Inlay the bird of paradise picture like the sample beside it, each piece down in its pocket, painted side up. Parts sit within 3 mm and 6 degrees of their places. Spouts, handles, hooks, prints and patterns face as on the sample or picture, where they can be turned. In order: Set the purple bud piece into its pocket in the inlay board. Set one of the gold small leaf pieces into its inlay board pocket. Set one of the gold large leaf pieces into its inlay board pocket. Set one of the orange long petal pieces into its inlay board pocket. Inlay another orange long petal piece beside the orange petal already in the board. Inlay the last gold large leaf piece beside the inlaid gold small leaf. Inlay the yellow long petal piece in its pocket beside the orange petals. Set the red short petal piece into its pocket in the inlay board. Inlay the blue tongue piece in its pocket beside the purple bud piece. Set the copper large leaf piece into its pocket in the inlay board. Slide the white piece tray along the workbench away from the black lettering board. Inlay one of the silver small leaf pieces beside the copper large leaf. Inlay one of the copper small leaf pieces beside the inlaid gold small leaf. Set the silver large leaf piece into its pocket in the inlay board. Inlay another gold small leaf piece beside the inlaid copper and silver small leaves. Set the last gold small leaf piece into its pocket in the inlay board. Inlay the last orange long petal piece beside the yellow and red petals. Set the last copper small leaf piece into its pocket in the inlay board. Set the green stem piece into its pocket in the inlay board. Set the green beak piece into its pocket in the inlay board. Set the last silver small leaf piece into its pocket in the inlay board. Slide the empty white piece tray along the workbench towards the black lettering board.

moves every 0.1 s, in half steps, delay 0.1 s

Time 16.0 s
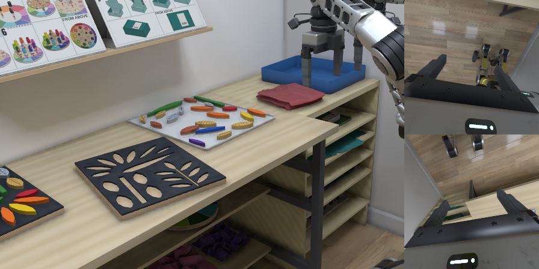C523 R625601611500600500421500439110e693560632 L575592553500600500579500561110e597560488

hold
R500494500 L500494500
R500480500e500482500 L500480500e500482500
R500464500e500464500 L500464500e500464500
R500454500e500456500 L500454500e500454502
R500452500e500456498 L500452500e500456502
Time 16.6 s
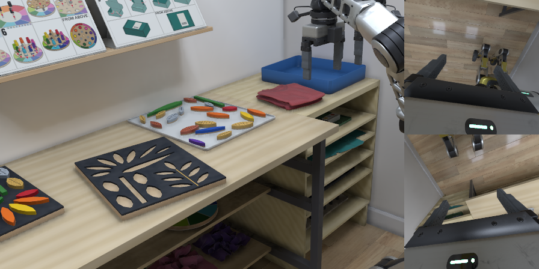C523 R625594611500600500421500439110e693554632 L575585553500600500579500561110e597554488

R500454500e500458498 L500454500e500458502
R500466500e500460502 L500466500e500462498
R500484500e500472504 L500484500e498474496
hold
hold
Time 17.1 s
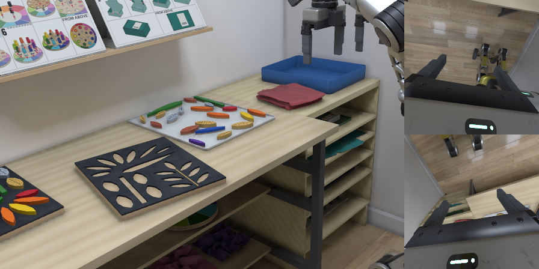C523 R625587611500600500421500439110e693545632 L575578553500600500579500561110e597546488

hold
hold
hold
B500500503
B501500510
B503500519
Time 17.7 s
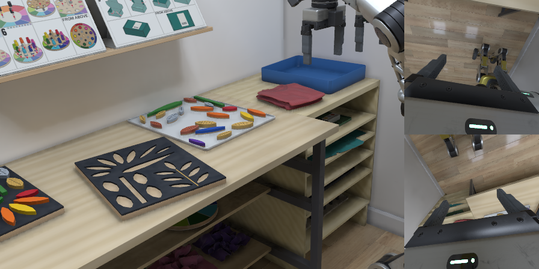C523 R625586611500600500421500438110e692546632 L575578552500600500579500562110e597546487

B504500528
R498500500 B504500536
L500500498 B505500544
B506500551
B507501557
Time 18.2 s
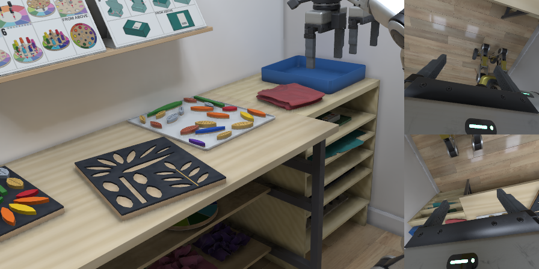C523 R615586604500600500430500429110e677546635 L574577540500600500570500572110e605546477

R500500498 B508501563
L500500498 B508501568
B509500573
B509500577
B509501579
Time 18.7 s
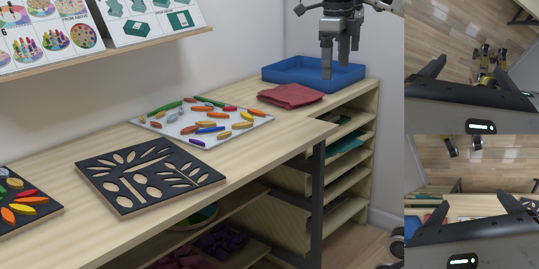C523 R600586588500600500450500413110e651546633 L576578515500600500549500587110e623546462

B510501581
B510501582
B510501582
L502498500 B510501581
B509500579
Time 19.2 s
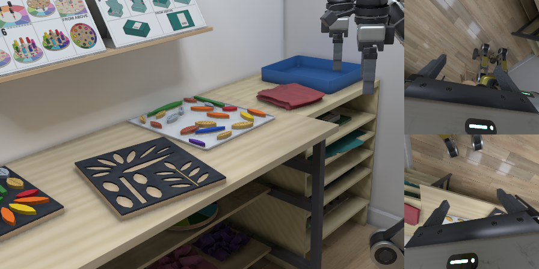C523 R587586565500600500479500402110e622546623 L587578488500600500520500598110e648546452

B509500576
B509501572
B508501568
B507500562
B507500556
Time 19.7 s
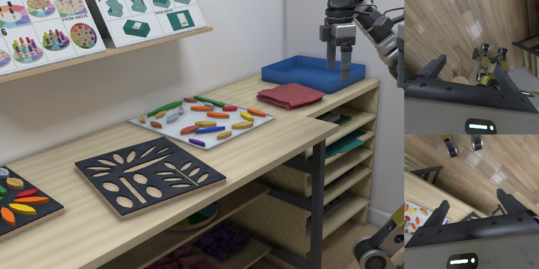C523 R582586540500600500509500400110e601546608 L605577466500600500491500600110e671546450

L498500502 B506500550
B505500543
B504500535
R500500502 B503500526
B502500518
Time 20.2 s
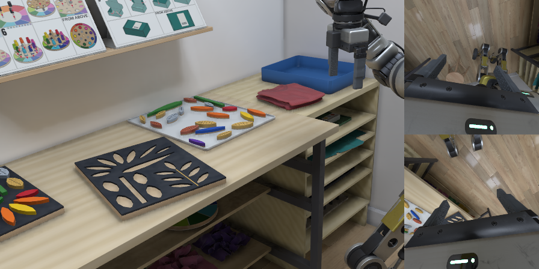C523 R583586527500600500524500403110e591546597 L616577458500600500476500597110e684546451

R498500502 L498500500 B501500510
B503500503
B509500499
B519500499
B529500500
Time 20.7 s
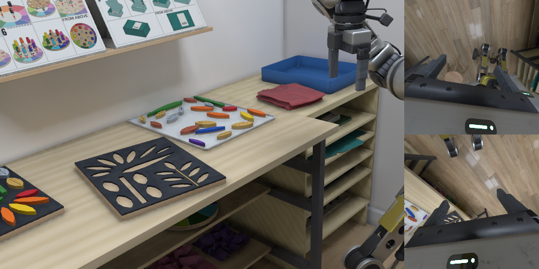C523 R581586525500600500526500403110e586546595 L615577456500600500474500597110e682546451

B538500500
B546500500
B553500500
B559500500
B563500500
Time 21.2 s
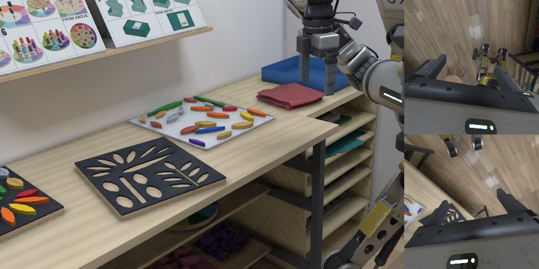C523 R557586519500600500526500403110e561546588 L592577450500600500474500597110e656546444

B566500500
B568500500
B568500500
B567500500
B563500500
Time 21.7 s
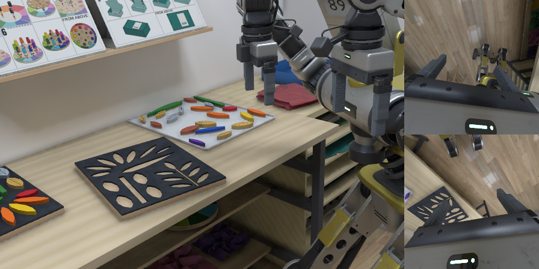C523 R522586509500600500526500403110e525546579 L556578440500600500474500597110e621546434

B559500500
B553500500
B547500500
B539500500
B530500500
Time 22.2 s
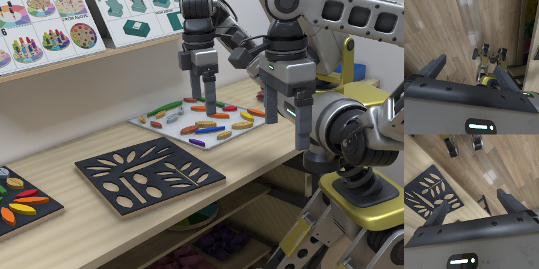C523 R493587502500600500526500403110e498546572 L527578433500600500474500597110e594546427

B521500500
B511500500
B503500496
B501500486
B503500471
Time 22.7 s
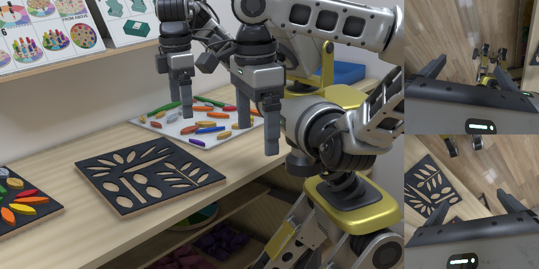C523 R486586501500600500524500403110e493546571 L519577431500600500476500597110e586546425

L496500502 B505500457
B507500445
R500500502 B508500436
B509500430
B509499428
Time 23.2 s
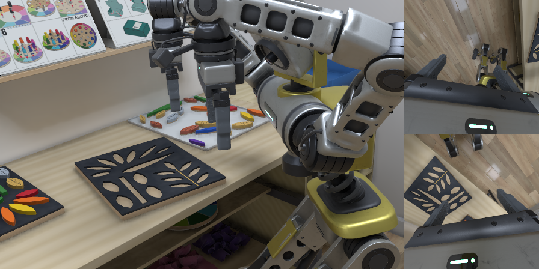C523 R478586518500600500503500400110e501546585 L495577443500600500497500600110e561546423

B509499430
B508500435
B507500443
B506500453
B504500466
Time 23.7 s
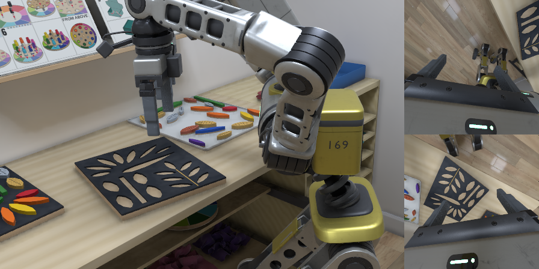C523 R474586537500600500481500402110e512546599 L475577460500600500518500598110e533546427

B502500481
L502500498
R500498498 L502500498
hold
hold
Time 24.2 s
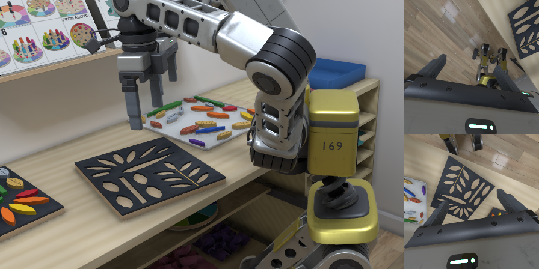C523 R474586541500600500477500403110e513546600 L471577464500600500523500597110e529546427

hold
B502500500
B507500500
B511500500
B508500500
